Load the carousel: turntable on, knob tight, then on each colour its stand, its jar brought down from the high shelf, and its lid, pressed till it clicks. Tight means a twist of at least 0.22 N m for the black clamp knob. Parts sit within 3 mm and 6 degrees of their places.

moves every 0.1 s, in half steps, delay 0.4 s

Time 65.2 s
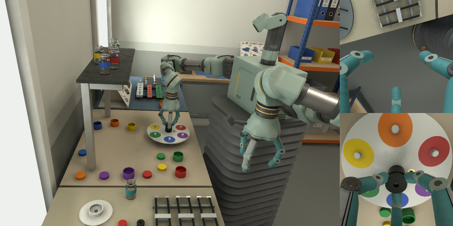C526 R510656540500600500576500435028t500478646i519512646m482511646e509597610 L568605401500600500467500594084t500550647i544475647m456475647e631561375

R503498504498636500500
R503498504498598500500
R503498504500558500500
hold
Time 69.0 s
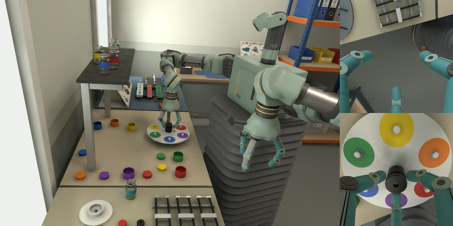C526 R510656540500600500583500556036t500474646i522513646m478513647e507588610 L568605401500600500467500594084t500550647i544475647m456475647e631561375

Rt500513494i483490491m517490491
R502498502500504500500t500518491i477486487m524486486
R502498502500524500500i478488488m523487487
R502496502500548500500e500506500
R502496502498582500500m522487487
R502496502498608502500i478490488
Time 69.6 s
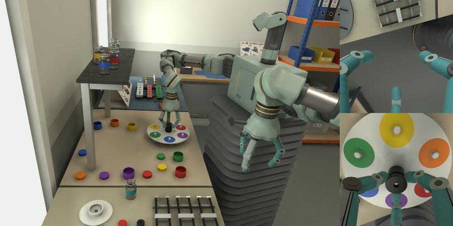C526 R510656540500600500583500556029t500477646i519511646m481511646e507588610 L568605401500600500467500594084t500550647i544475647m456475647e631561375

R502496502500624500500
R502496502500630500500
R502496502500632500500
R502496502500628500500i476493488m520484487
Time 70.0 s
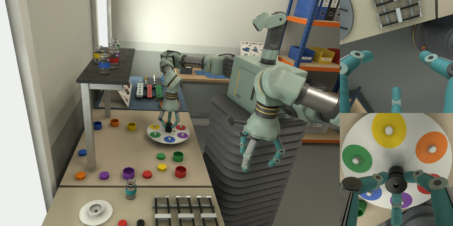C526 R510656540500600500596500529028t500478646i520510646m482511646e508590610 L568605401500600500467500594084t500550647i544475647m456475647e631561375

R502496502500602500500
R502496502500572500500i473498488m517480487
Rm516478487
R502496502500518500500i472500488m515476487
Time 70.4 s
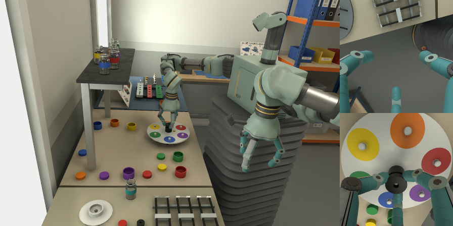C526 R510656540499600500591500459028t500478646i521507646m484514646e509596610 L568605401500600500467500594084t500550647i544475647m456475647e631561375

hold
Ri471502488m514475487
hold
Ri471502488m514473487
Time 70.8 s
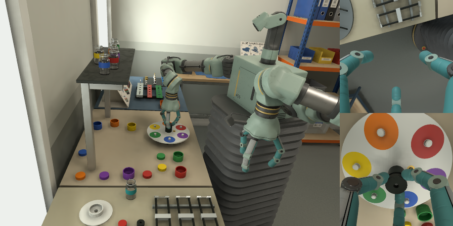C526 R511656540500600500569500428028t500478646i522506645m485516646e509598610 L568605401500600500467500594084t500550647i544475647m456475647e631561375

R500498502t500509497i489495495m509487494
R500500502498500502500t500501500i502497500m500501500
Rt500499500i504498501m499502500
Rt500498499i505499500m497502500
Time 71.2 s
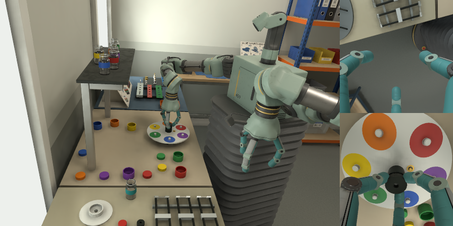C526 R511656540500600500568500427027t500478646i516513645m484515646e509598610 L568605401500600500467500594084t500550647i544475647m456475647e631561375

R503490504t500497499i505499500m496502500
R502476502t500492500i509501500m490503500
R503464490t500484501i515506501m483505501
R504460467502500502500t500483501i516509501m482505501
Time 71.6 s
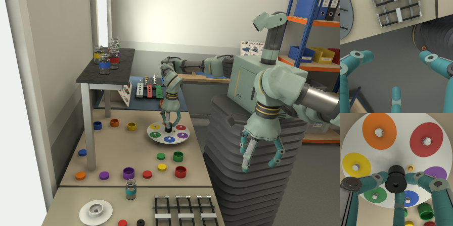C526 R511656540499600500569501427031t500476646i519513646m484517646e509599610 L568605401500600500467500594084t500550647i544475647m456475647e631561375

R507468436505500503500t500487500i512508500m486503500e457482423
R511480404
R518496382505500503500
R529510371t500499500
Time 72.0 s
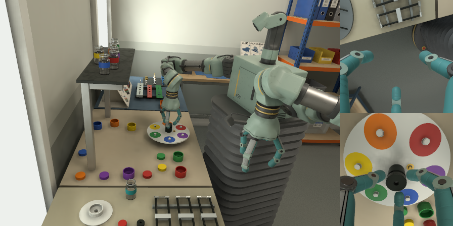C526 R510653539499600499568501427053t500465646i530515647m472520647e508596609 L568605401500600500467500594084t500550647i544475647m456475647e631561375

R537526372i500501500
R541538375498500500500
R543544387495500497500
R539548402
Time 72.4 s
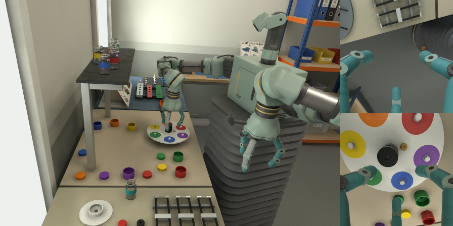C526 R512650524497600502568503427073t500455646i539522646m462523646e500596588 L568605401500600500467500594084t500550647i544475647m456475647e631561375

R532542423495500497500
R525534444
R515522466496500499500
hold
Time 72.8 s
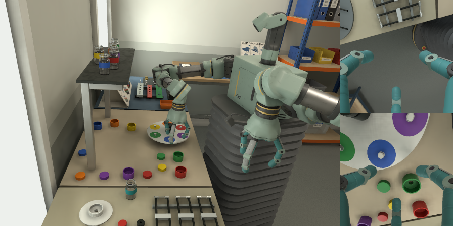C526 R518657504498600502568503427074t500455646i539522646m461523646e498603567 L568605400500600500467500594084t500550647i544475647m456475647e631561375

hold
hold
hold
hold
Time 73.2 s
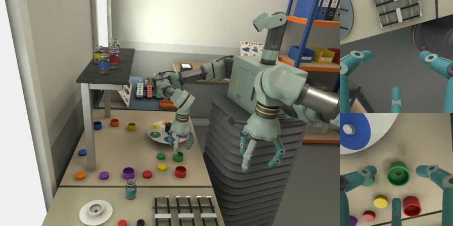C526 R522662494499600500568501427074t500455646i539522646m461523646e500608560 L568605401500600500467500594084t500550647i544475647m456475647e631561375

R503510504t500505500i496498500m504497500
R503520504
R503532504i496498500
R500534502t500505500i496498500m504498500
R500530502i496498500m504498500
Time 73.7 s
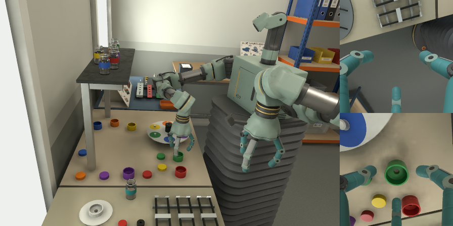C526 R522663494499600500569500427074t500455646i539522646m461523646e500608560 L568605401500600500467500594084t500550647i544475647m456475647e631561375

R500524502500500498500t500505500i496498500m504498500
R500516502t500505500i496497500m504498500
R500510502i496497500m504498500
Rt500504500i496497500m504498500
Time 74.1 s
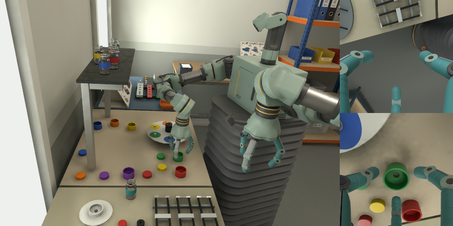C526 R522668494499600500569500427063t500461646i534520647m466520646e501611561 L568605401500600500467500594084t500550647i544475647m456475647e631561375

Rt500504500i496498500m504498500
Rt500504500i496498500m504498500
Rt500504500i496498500m504498500
Rt500501500i499500500m501499500
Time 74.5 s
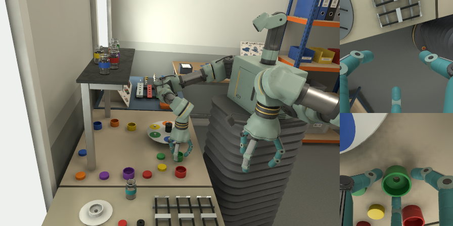C526 R522671494500600500569500427052t500467646i530517646m470517646e502613561 L568605401500600500467500594084t500550647i544475647m456475647e631561375

R501494504t500508497i489494496m510494496
R497476506t500516493i479488490m520488490
R489456512t500522490i473484485m527484485
R467432527502500502500t500520491i474485486m526485486
R444418546t500520492
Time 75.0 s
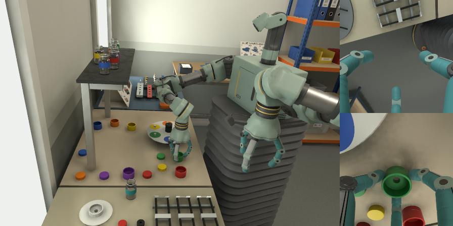C526 R522671494500600500569500427046t500470647i527516647m473516647e502613561 L568605401500600500467500594084t500550647i544475647m456475647e631561375

R423418571
R415430588m526486487
R414452605
R417472613
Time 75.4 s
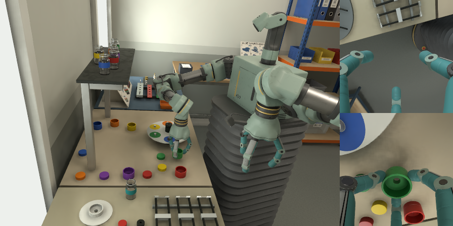C526 R519664496500600500569500427042t500472645i526515646m474515646e499606565 L568605401500600501467500594084t500550647i544475647m456475647e631561375

R425492613
R436504604
R453510583500500500500
R468508559
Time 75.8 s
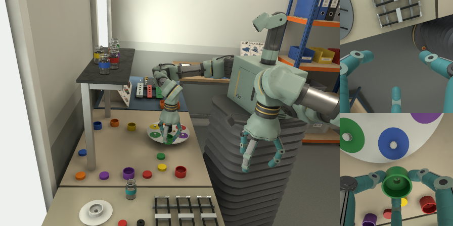C526 R505654510500600501569501427042t500472645i526515646m475515646e499598582 L568605401500600500467500594084t500550647i544475647m456475647e631561375

R483504535
hold
hold
hold
